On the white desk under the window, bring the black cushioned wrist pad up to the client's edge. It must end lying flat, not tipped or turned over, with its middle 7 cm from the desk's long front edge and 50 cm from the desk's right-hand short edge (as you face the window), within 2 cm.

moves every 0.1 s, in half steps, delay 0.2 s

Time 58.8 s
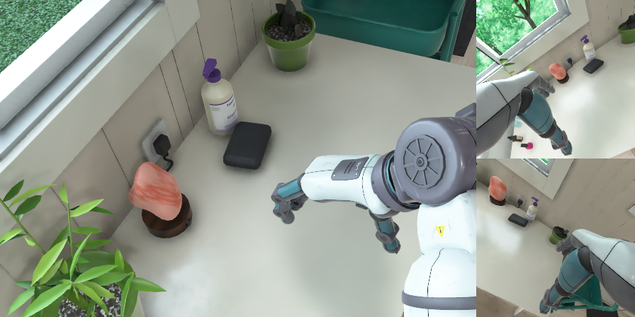C550 R596651463499600500412500548119t521486652i530630654m506630655e708647506 L517653342499600500588501453119t522514652i530370654m506370654e557657232

hold
L492508521500498500500t500497501i500503501m500504500
L482520556500496500500t500496501i500505501m500505500
L473532588500494500500t500496501m500505500
L469538602500494500500t500496501i500505500m500505500
L468538605500494500500t500496501i500501500m500501500
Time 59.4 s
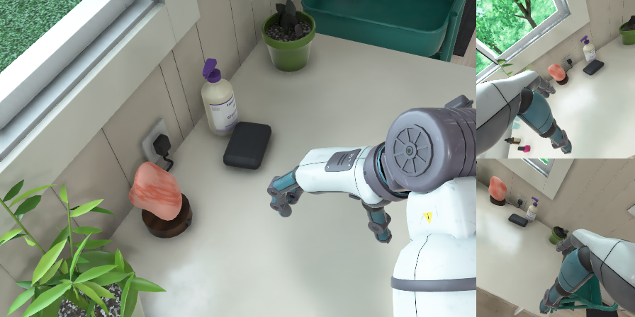C550 R596651463499600500412499548119t521486652i530630654m506630655e708647506 L515655349499600500589501454116t522511653i530375655m506374654e555658237

L469538602501494502500t500486503i500507502m500504501
L469536602501492502500t500498500i500501500m500501500e471512595
L468538605501492502500t500493501i500506501m500504500e475506594
L468536605501492502500t500488502i500509501m500506500
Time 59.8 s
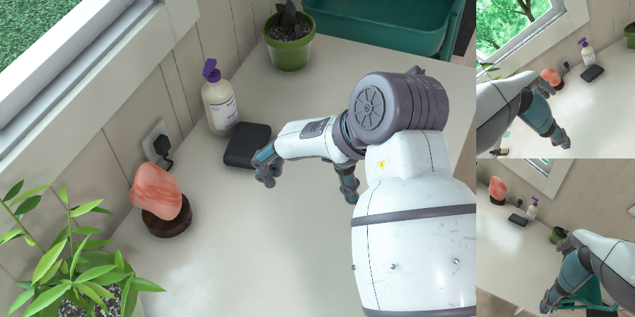C550 R596651463500600500412500548119t521486652i530630654m506630655e708647506 L508663369500600500591500458103t522502655i530379656m506377655e547662255

L468538605501492502500t500504499i500497499m500499500
L470538604501492502500
L468538605501492502500
L467536603501492504500
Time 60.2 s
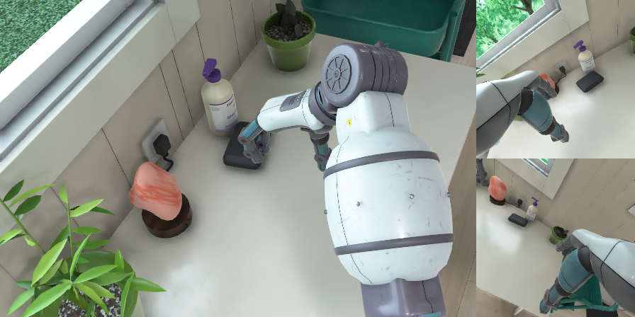C550 R596651463500600500412500548119t521486652i530630654m506630655e708647506 L502670390501600500593499463096t522498655i530383656m506380655e543664275

L467538603501492504500e499502595
L467542601501492502500e502500594
L464544597501492502500e507502594
L461550594501492502500e511506593
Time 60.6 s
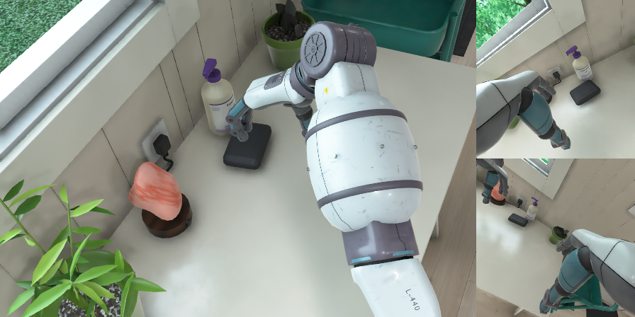C550 R596651463500600500412500548119t521486652i530630654m506630655e708647506 L495678411501600499595499469108t522506654i530378655m506378655e542665295

L457558589501492504500e514510590
L454566580503492503500e515512581
L451572572503492503500
L451572557503494503500
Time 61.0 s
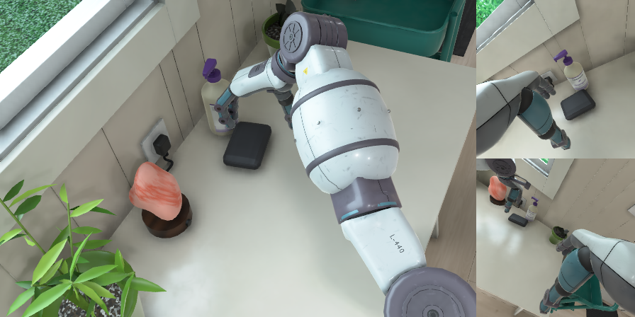C550 R596652463500600500412500548119t521486652i530630654m506630655e708647506 L487688429501600499596499474108t522506654i530378655m506378655e544666314

L455568544501494504500
L465550524
L482524510
hold
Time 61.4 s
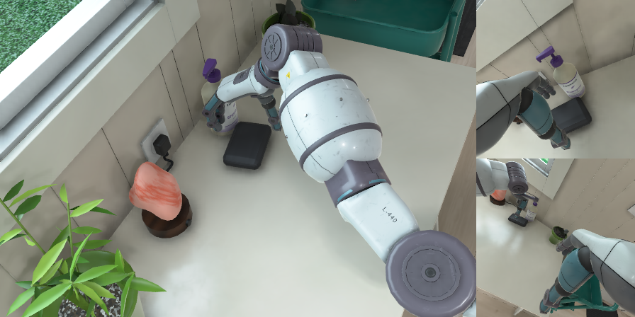C550 R596652463500600500412500548119t521486652i530630654m506630655e708647506 L478702440501600499598499478108t522506654i530378655m506378655e548669328

hold
hold
L500502500
hold
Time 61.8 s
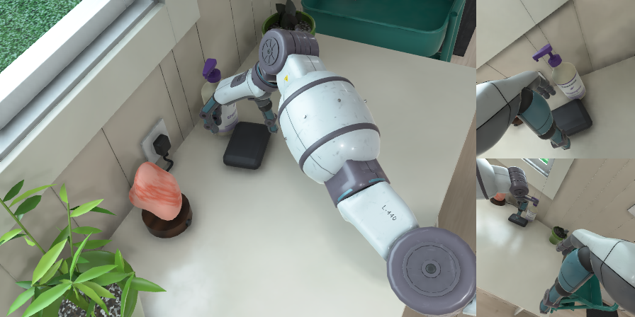C550 R596651463499600500412499548119t521486652i530630654m506630655e708647506 L477704440500600500598500478108t522506654i530378655m506378655e548670330

L500518500
L497546499
L497566499501498497500e505528496
L497564499i500501500e505526496
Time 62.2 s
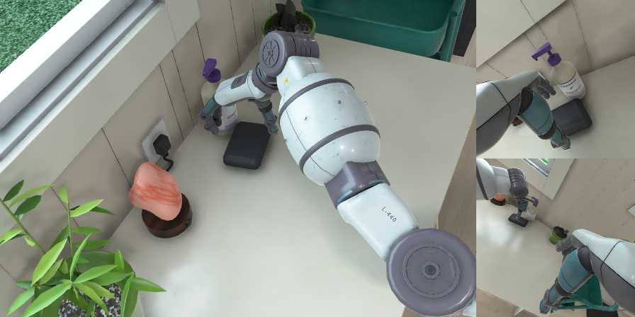C550 R596651463499600500412499548119t521486652i530630654m506630655e708647506 L477706440500600500598500478108t522506654i530378655m506378655e548670330

L500550500t500499500e503520497
L502538499t500496501i500503501m500501500
L500520500t500499500i500502500
Lt500499500
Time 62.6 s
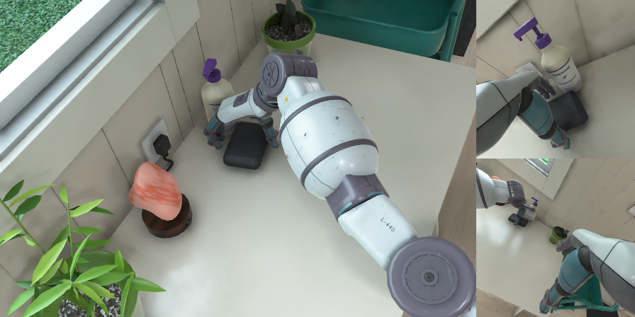C550 R596652463499600500412500548119t521486652i530630654m506630655e708647506 L477718440501600500598499479107t522506654i530379655m506378655e549676330

Lt500494501i500504501m500502500
Lt500501500i500501500m500501500
Lt500498500i500503500m500505500
Lt499497499i500506499m500507500
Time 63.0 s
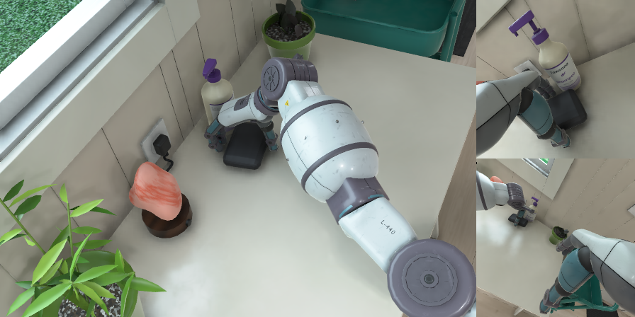C550 R596651463499600500412500548119t521486652i530630654m506630655e708647506 L477719440501600500598500479101t522502654i530382655m506379655e550677329

Lt500492499i500509500m500510500
Lt500492499i500510500m500511500
Lt500491500i500510500m500511500
Lt500490500i500504500m500505500
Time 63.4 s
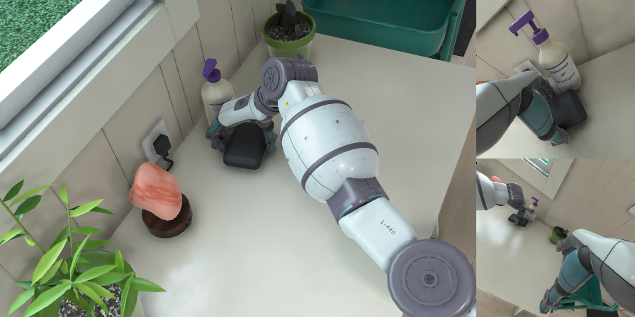C550 R596651463499600500412500548119t521486652i530630654m506630655e708647506 L477719440501600501598500479088t522497654i530390655m506387655e550677329

Lt500495500i500504500m500505500
Lt500498500i500501500m500501500
Lt500493500i500506499m500504499
Lt500486500i500509499m500505499
Lt500484500i500510500m500506499
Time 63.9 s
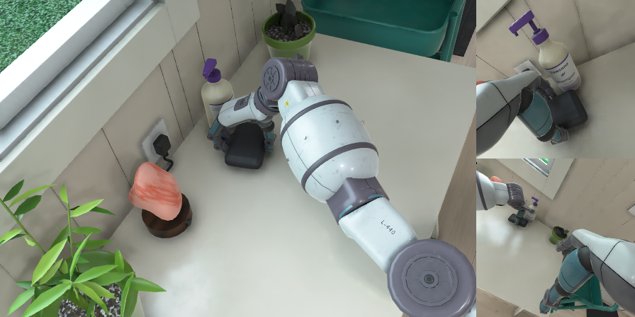C550 R596651463499600500412500548119t521486652i530630654m506630655e708647506 L477719440501600500598500479079t522493653i530395655m506394655e550677329

L500496500t500485500i500510500m500507500
L500480500t500487499i500510500m500508500
L503460497t500487499i500509499m500508499
L512444490t500487499i500509499m500507499
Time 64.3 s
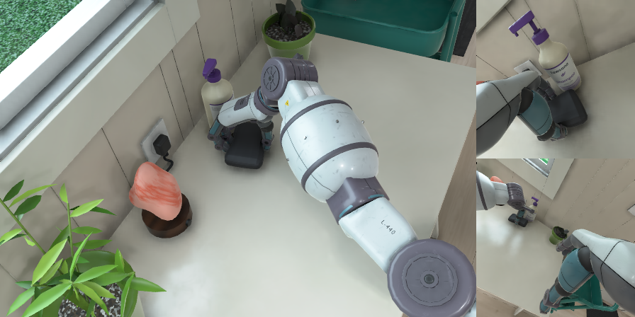C550 R596651463499600500412500548119t521486652i530630654m506630655e708647506 L477719440501600500598500479065t522485654i530401655m506398654e550677329

L519444486t500487499i500510499m500508499
L516462491
Lt500489499i500507500
Lt500492499i500505500
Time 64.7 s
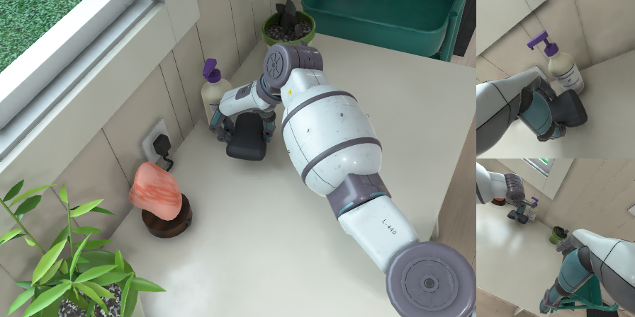C550 R596651463499600500412500548119t521486652i530630654m506630655e708647506 L479709438500600501598500479058t522483653i529406654m506402654e548674327

Lt500494500i500504500m500504500
Lt500496500i500503500
L499498498t500496500i500502500m500503500
L519498486t500496499
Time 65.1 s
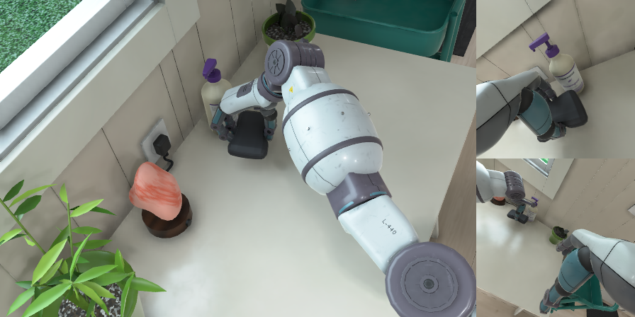C550 R596652463499600500412500548119t521486652i530630654m506630655e708647506 L480708438501600501598500479059t521484654i529406655m506403655e548673327

L545500465500502500500i500502499e489514445
L571502446500504500500e485522419
L584498436500506500500t500494500e488526409
L592500431499508498500t500494500e491526413
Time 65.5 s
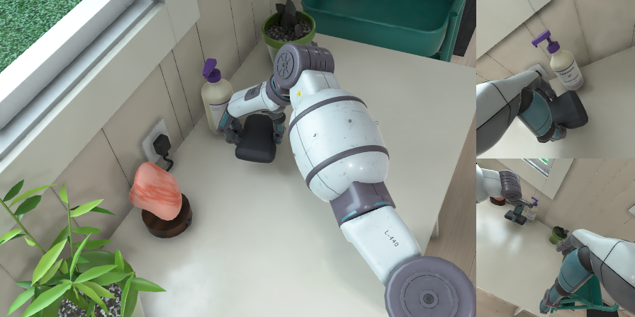C550 R596652463499600500412500548119t521486652i530630654m506630655e708647506 L485708434500600501598500478063t521487653i529405655m506403655e547675322

L592500431497508497500e496520413
L592500431497510497500t500491500i500504500m500504499e497518419
L592500433499510496500t501488499i500506499e501516422
L592500433499510496500m500505499e504514425
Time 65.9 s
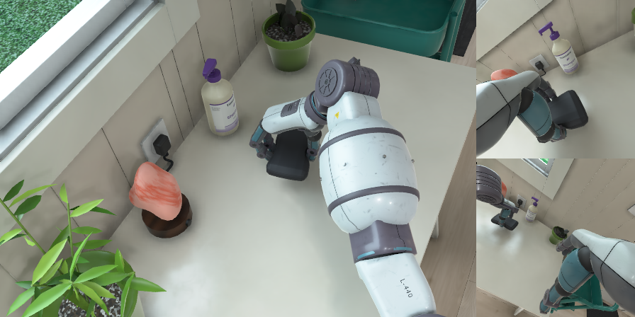C550 R596651463499600500412500548119t521486652i530630654m506630655e708648506 L503708421499600501596501474063t521488653i529404655m506403655e545680304

L592500431499508496500e505512429
L594500433497510499500t500492500i500504500m500504500e505510431
L593502431497510497500t500494500i500503500e508512432
L592502433499510496500t500495500i500502500m500503499e510508438
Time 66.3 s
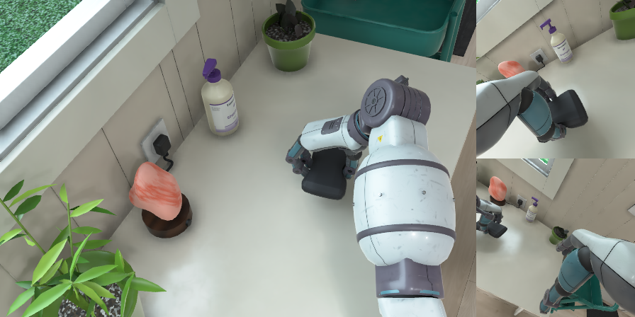C550 R596651463499600500412500548119t521486652i530630654m506630655e708647506 L521708407499600501595501468059t522485653i529406654m506404655e546683288

L590504432499508496500m500503499e512510439
L585514437497508499500t500495500e512510444
L573524445497508499500i500502500e513512450
L556536459m500502500e515516460
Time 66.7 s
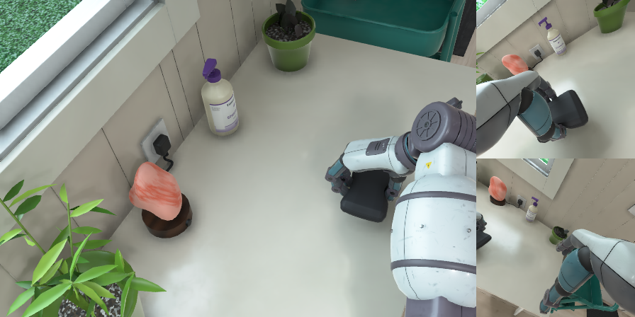C550 R596651463499600500412500548119t521486652i530630654m506630655e708648506 L539709394499600501592501462062t522486653i529405655m506404655e548685275

L538542473i500503500m500503500e514518470
L522542485t500492500i500504500
L511534494t500491499i500505499m500504499
L504520499499500498500t500491500
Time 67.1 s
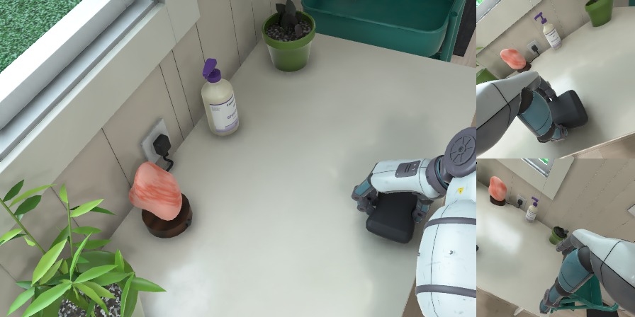C550 R596651463499600500412499548119t521486652i530630654m506630655e708647506 L550716387500600501591501459063t521487653i529404655m506403655e550688266

L500508500
Lt500493500i500503500
hold
hold
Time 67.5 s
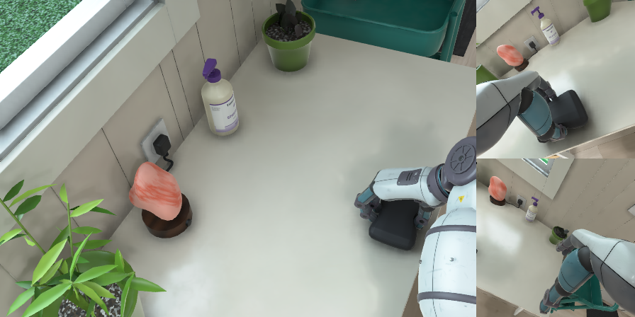C550 R596651463499600500412500548119t521486652i530630654m506630655e708647506 L551719386500600500591500459062t521487653i529405654m506404655e552691265

Lt500494500i500503500m500502500
Lt500499500i500497500m500497500
Lt500507500i500487500m500488500
Lt500511500i500482500m500483500
Lt500510499i500484499m500485499
Lt500508499m500490499
Lt500503500i500497500m500497500
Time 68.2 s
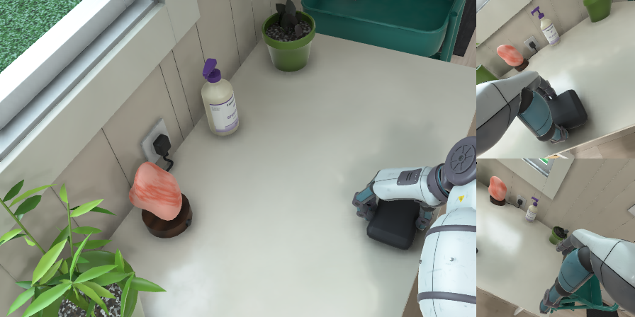C550 R596651463499600500412500548119t521486652i530630654m506630655e708647506 L550719386501600500591500459080t521493654i530393655m506392655e552691265

Li500501500m500501500
L500494500i500500501m500501500
L500470500t500504500i500496500m500496500
L500440500t500507500i500493500m500493500
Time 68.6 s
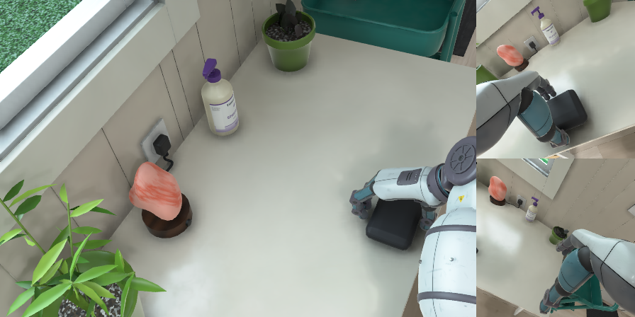C550 R596651463499600500412500548119t521486652i530630654m506630655e708647506 L550719386501600500591500459096t521500653i530384654m506384655e552690265

L500410500t500506500e481458519
L500398500e478448524
L498392501e477444526
L498404501e479438519
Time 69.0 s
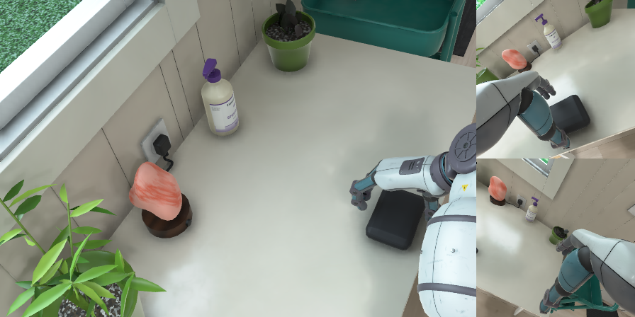C550 R596651463499600500412500548119t521486652i530630654m506630655e708647506 L551709386500600500591500459107t521506653i530378655m506378655e550686267

L498440501e485452511
L500476500
hold
hold
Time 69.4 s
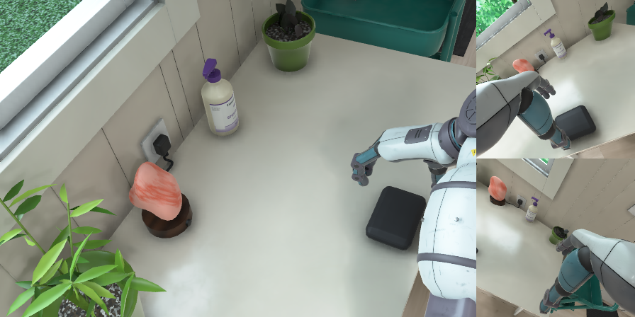C550 R596651463499600500412500548119t521486652i530630654m506630655e708647506 L550690386500600501591500459109t521507653i530378654m506378654e546675270

hold
hold
hold
hold
